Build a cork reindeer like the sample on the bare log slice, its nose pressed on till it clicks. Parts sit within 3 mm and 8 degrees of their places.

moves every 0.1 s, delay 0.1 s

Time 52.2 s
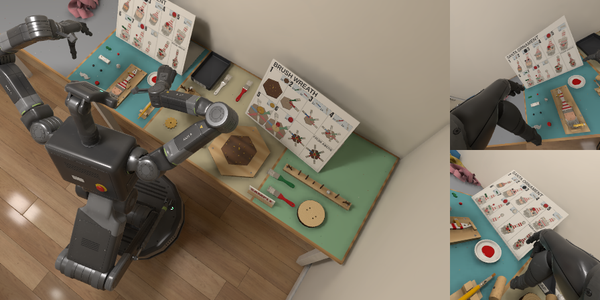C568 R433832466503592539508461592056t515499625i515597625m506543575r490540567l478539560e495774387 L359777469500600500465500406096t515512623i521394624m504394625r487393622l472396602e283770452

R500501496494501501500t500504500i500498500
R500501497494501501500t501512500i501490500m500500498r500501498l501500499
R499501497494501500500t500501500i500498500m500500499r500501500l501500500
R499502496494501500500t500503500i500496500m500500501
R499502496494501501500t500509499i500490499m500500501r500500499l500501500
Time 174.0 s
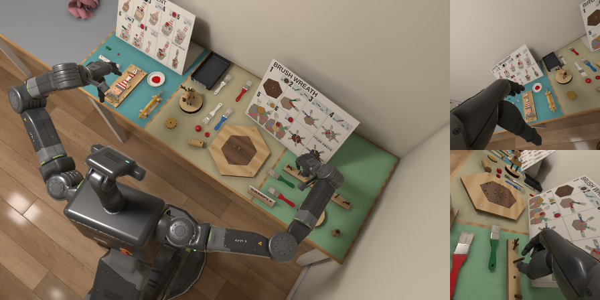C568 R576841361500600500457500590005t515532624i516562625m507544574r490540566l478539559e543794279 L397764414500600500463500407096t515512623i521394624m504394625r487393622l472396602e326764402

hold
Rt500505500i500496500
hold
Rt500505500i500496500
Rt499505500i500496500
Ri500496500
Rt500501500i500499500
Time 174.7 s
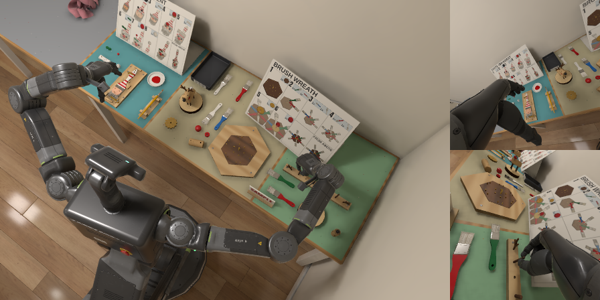C568 R576841361500600500457500590000t515538625i516557626m507544574r490540566l478539559e543794279 L397764414500600500463500407096t515512623i521394624m504394625r487393622l472396602e326764402

Rt501505498i501495498m500500499r500500499l501500499
Rm500500497r500500497l501500498
Rt501507498i501494498l501500497
Rm500500497r500500497
Rm500500497r500500497l500501498
Rm500500497r500501498
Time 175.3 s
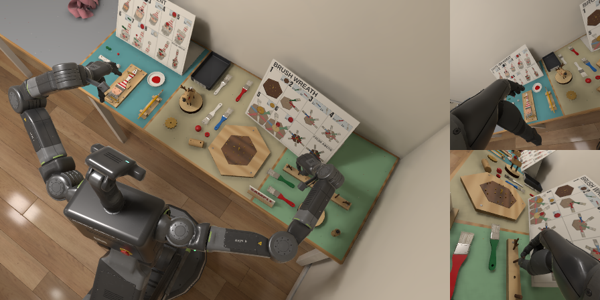C568 R576841361500600500457500590000t515539624i516556625m507544571r490540563l479539557e543794279 L397764414500600500463500407096t515512623i521394624m504394625r487393622l472396602e326764402

hold
hold
R499498499
R500495498t501505498m500500499r500501499l500500499
R500487498
R499479499
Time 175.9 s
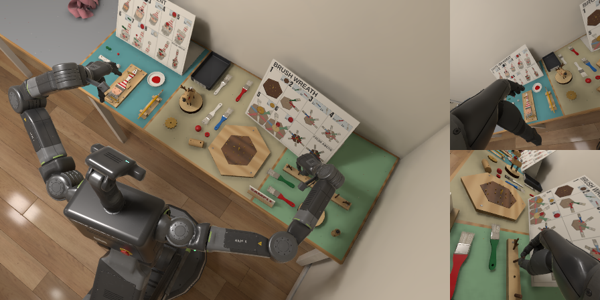C568 R576841360500600500457500590000t515539624i516556625m507544568r490541560l479540555e543794279 L397764414500600500463500407096t515512623i521394624m504394625r487393622l472396602e326764402

R498472499
R499469498
R502467492
R504468482
R509476466
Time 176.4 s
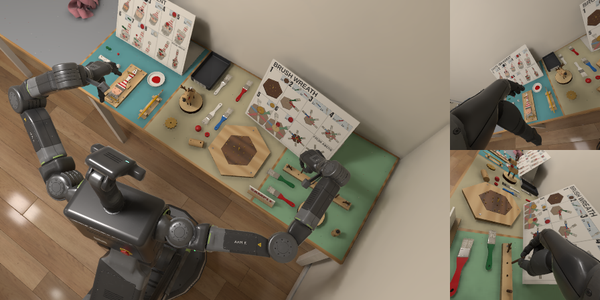C568 R577826359500600501457499590000t515539624i516556625m507544567r490542560l478540554e543792279 L397764414500600500463500407096t515512623i521394624m504394625r487393622l472396602e326764402

R513488454
R515495446501501501500
R515498444
R516499444501500501500
R515501447
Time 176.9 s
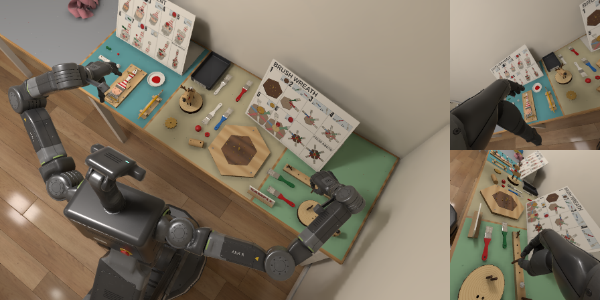C568 R583822337499600502458498591000t515539624i516556625m507544567r490542560l478540554e540793268 L397764414500600500463500407096t515512623i521394624m504394625r487393622l472396602e326764402

R513509453
R510519462500500501500
R505524477
R502522490
R500513498
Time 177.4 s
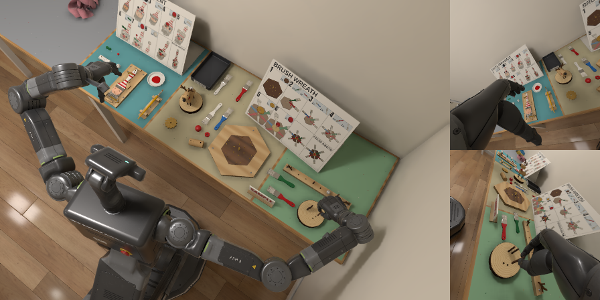C568 R589830315498600503457496590000t515539624i516556625m507544567r490542560l478540554e537795259 L397764414500600500463500407096t515512623i521394624m504394625r487393622l472396602e326764402

hold
hold
hold
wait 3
R498503500502500499500
R498507500503500499500
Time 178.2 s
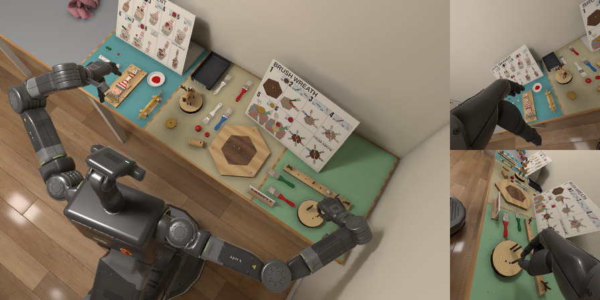C568 R589833315498600503457496590000t515539624i516556625m507544567r490542560l478540554e537795259 L397764414500600500463500407096t515512623i521394624m504394625r487393622l472396602e326764402

R498508499503500500500
R499507499503500500500
R499504499
hold
hold
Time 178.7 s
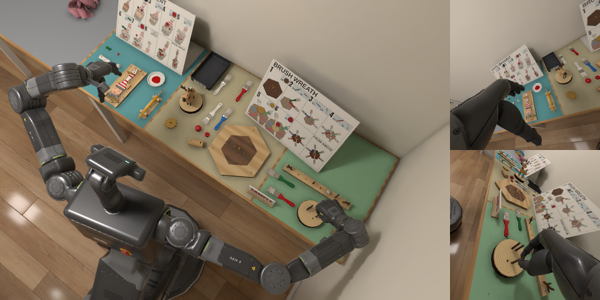C568 R589836315498600507457493590000t515539624i516556625m507544567r490542560l478540554e536795257 L397764414500600500463500407096t515512623i521394624m504394625r487393622l472396602e326764402

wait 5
R499500500501500500500
R499501500
R499502500
R498501500
R498502500
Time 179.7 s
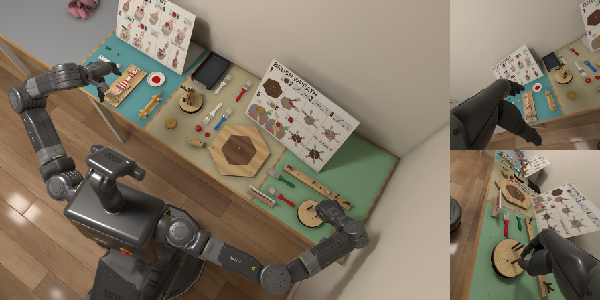C568 R589837315498600508457492590000t515539624i516556625m507544567r490542560l478540554e536795256 L397764414500600500463500407096t515512623i521394624m504394625r487393622l472396602e326764402

R499502500
hold
hold
hold
R499501500
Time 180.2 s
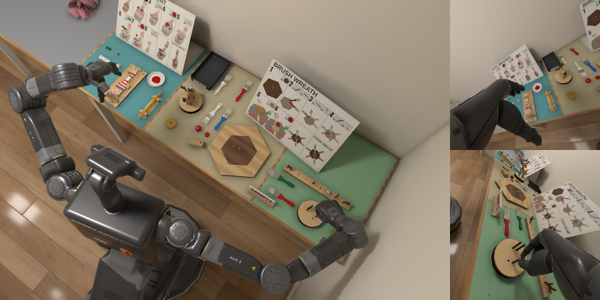C568 R589838315498600508457492590000t515539624i516556625m507544567r490542560l478540554e536795256 L397764414500600500463500407096t515512623i521394624m504394625r487393622l472396602e326764402

R499504500
R499506500
R499505500
hold
hold
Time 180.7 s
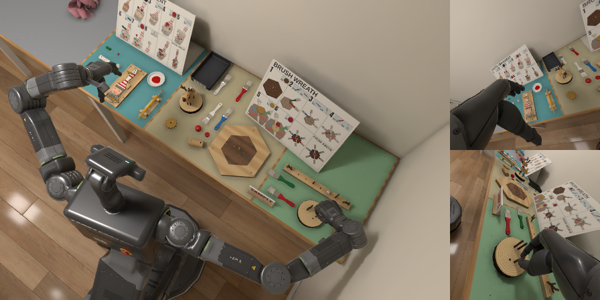C568 R589841315498600508457492590000t515539624i516556625m507544567r490542560l478540554e536795256 L397764414500600500463500407096t515512623i521394624m504394625r487393622l472396602e326764402

hold
Rt501503499i501497499
Rt500501500i500499500
Rt500499500i500501500
Rt500498500i500502500
Rt500498500i500502500
Rt500497500i499503500
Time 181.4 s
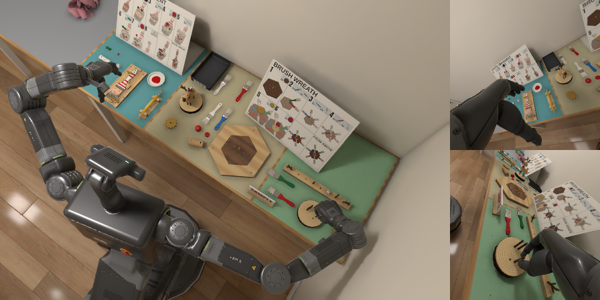C568 R589841315498600508457492590000t515537624i516557625m507544567r490542560l478540554e536795256 L397764414500600500463500407096t515512623i521394624m504394625r487393622l472396602e326764402

Rt500496500m500500502r500499502l500500501
Ri499502500r500500502l500500502
Rm500500502r500500502
Rt500499500i500501500m499500502r500500502l500500502
Rm499500502
Rm500500502r500500502l500500502
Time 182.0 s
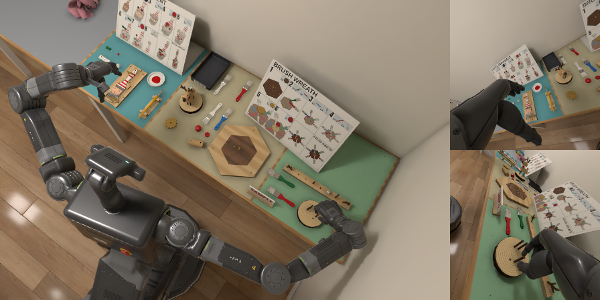C568 R589841315498600508457492590004t515533624i515561626m507544570r490541563l478540557e536795256 L397764414500600500463500407096t515512623i521394624m504394625r487393622l472396602e326764402

Rm500500502
Rm500500502r500500502
R499493500m500500502r500499501l501500501
R499483500m500500502r500499501
R497477510500504500500l501499501
R493479527499511500500
R496487540498518500500
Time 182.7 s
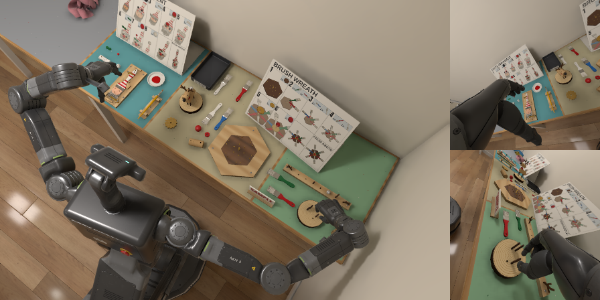C568 R589836316498600508459492591004t515533624i516561626m506544574r490540566l479539559e536795256 L397764414500600500463500407096t515512623i521394624m504394625r487393622l472396602e326764402

R507494542498525500500
R519498538497529501500
R527498531497531501500
R535498522497531500500
R543499507498528499500
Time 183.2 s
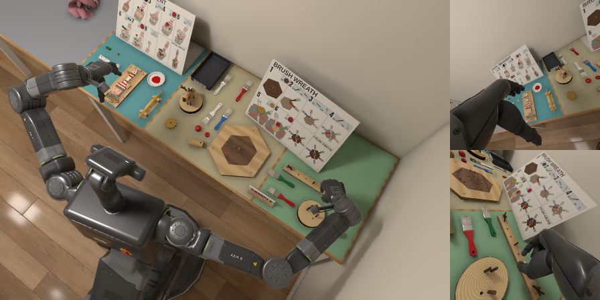C568 R595833335499600503501497600004t515533624i516561626m506544574r490540566l479539560e539794262 L397764414500600500463500407096t515512623i521394624m504394625r487393622l472396602e326764402

R541504497498522499500
R529512493499514499500
R515519495499507499500
R506519496
R501513498
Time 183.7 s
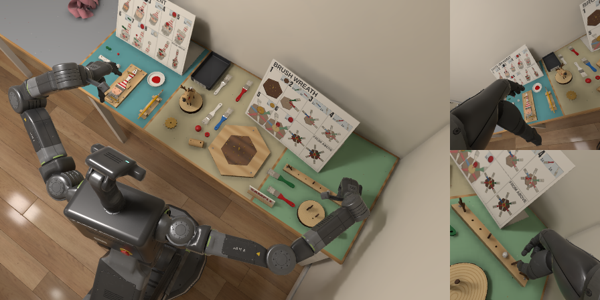C568 R611838336500600501533500594004t515533624i516561626m506544574r490540566l479539560e541794270 L397764414500600500463500407096t515512623i521394624m504394625r487393622l472396602e326764402

R499506499
hold
hold
R499498499
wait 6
Rt500505500i501495500
hold
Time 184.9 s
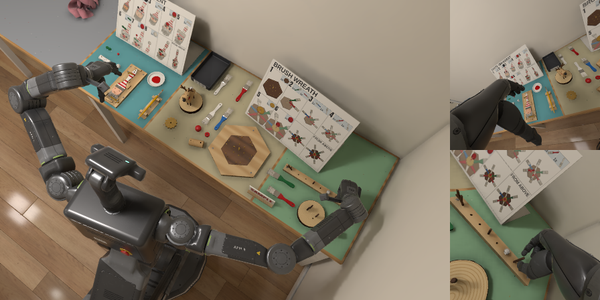C568 R612841336500600500534500594004t515533624i516561626m506544574r490540566l479539560e541795270 L397764414500600500463500407096t515512623i521394624m504394625r487393622l472396602e326764402

Rt500505500i501495500
Rt500505500i500495500
Rt500505500i500495500
Rt500503498i500496498m500500499l500500499
Rt501504498i501494497m500500497r500500497l500500498
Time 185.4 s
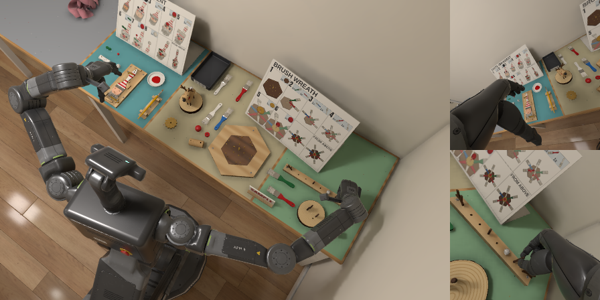C568 R612841336500600500534500594000t515538625i516556626m506544574r490540566l479539560e541795270 L397764414500600500463500407096t515512623i521394624m504394625r487393622l472396602e326764402

Rl500500497
Ri501496498m500500497r500500497
Rm500500497r500500497l500501498
hold
Rm500500497r499501498l500501498
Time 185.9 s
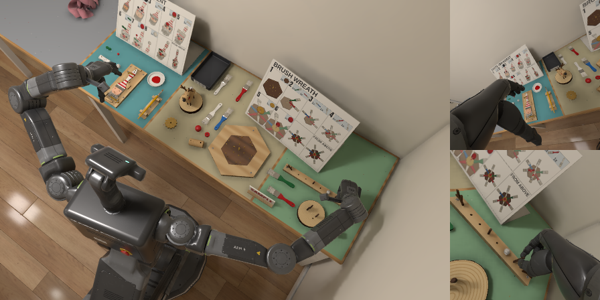C568 R612842336500600500534500594000t515538624i516555625m506544570r491540562l479539556e541795270 L397764414500600500463500407096t515512623i521394624m504394625r487393622l472396602e326764402

hold
R499497499
R499488499
R499478500
R498470500
R496467499500498500500
